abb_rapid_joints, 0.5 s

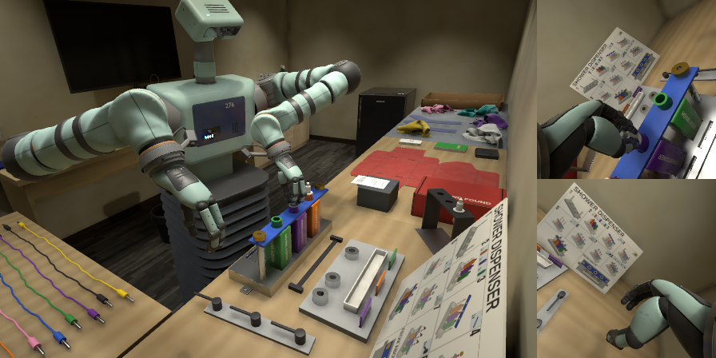R joints 62 76 -35 98 98 -88 57, 566 -333 282, 1 2 -100, 100 8 1, 42, tips 13 12 104, 20 67 105, 5 67 105. L joints 104 34 -92 120 86 -102 145, 424 -11 172, 3 2 -100, -100 0 -3, 5, tips 13 -31 104, 20 -47 105, 6 -50 105. Torso joints 255. Base. Camera 943 -502 544, -72 57 -40, 64 76 -6
T_ROB_R: MoveAbsJ [62.3,75.5,-35.4,98.3,97.6,-87.8,56.8], vmax, fine, tool0;
T_ROB_R: g_MoveTo 42.5;
T_ROB_R: Set_thumb [12.6,11.8,104.3];
T_ROB_R: Set_index [19.9,66.8,105.0];
T_ROB_R: Set_middle [5.2,67.0,105.1];
T_ROB_L: MoveAbsJ [104.0,33.8,-92.1,119.5,86.3,-101.6,145.3], vmax, fine, tool0;
T_ROB_L: g_MoveTo 5.0;
T_ROB_L: Set_thumb [13.3,-30.9,104.3];
T_ROB_L: Set_index [20.0,-46.7,105.0];
T_ROB_L: Set_middle [5.6,-50.3,105.2];
Set_torso [255.2];
Set_base [0.0,0.0,0.0];

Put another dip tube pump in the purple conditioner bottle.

T_ROB_R: g_MoveTo 42.4;
T_ROB_R: Set_thumb [12.8,11.2,104.3];
T_ROB_R: Set_index [19.9,66.7,105.0];
T_ROB_L: MoveAbsJ [104.0,33.7,-92.1,119.4,86.3,-101.5,145.2], vmax, fine, tool0;
T_ROB_L: g_MoveTo 12.6;
T_ROB_L: Set_thumb [13.3,-27.5,104.8];
T_ROB_L: Set_index [20.2,-50.3,105.4];
T_ROB_L: Set_middle [5.6,-54.9,105.5];
Set_base [-0.1,0.0,0.0];
